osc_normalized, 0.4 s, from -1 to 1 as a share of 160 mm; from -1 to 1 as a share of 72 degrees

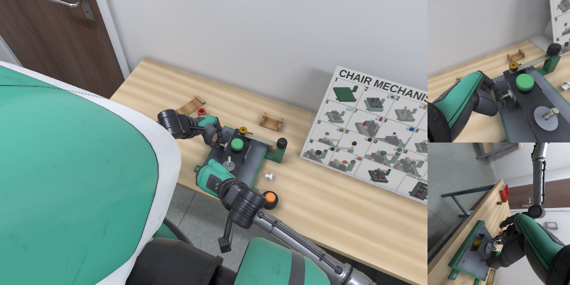R 331 -29 945, 61 1 -79, 0 100 0, 56, tips 15 -1 124, 15 96 125, 6 43 74, -10 40 66, -21 39 60. L 475 39 869, -1 -38 -93, -100 -1 1, 3, tips 16 -35 124, 16 -60 125, 6 -45 62, -10 -43 56, -22 -42 51. Base. Camera 9 -166 1664, 49 23 -84, 41 -91 -1

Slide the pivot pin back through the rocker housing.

[0.000, 0.000, 0.000, 0.000, 0.000, 0.000, -0.17, 0.000, 0.000, 0.000, 0.000, 0.000, 0.000, 0.000, 0.000, 0.000, 0.000, 0.000, 0.000, 0.000, 0.000, 0.000, -0.004, -0.048, -0.006, 0.000, 0.000, 0.000, 1.00, 0.000, 0.000, 0.000, 0.000, 0.000, 0.000, 0.000, 0.000, 0.000, 0.000, 0.000, 0.000, 0.000, 0.000, 0.000, 0.000, 0.000, 0.000]
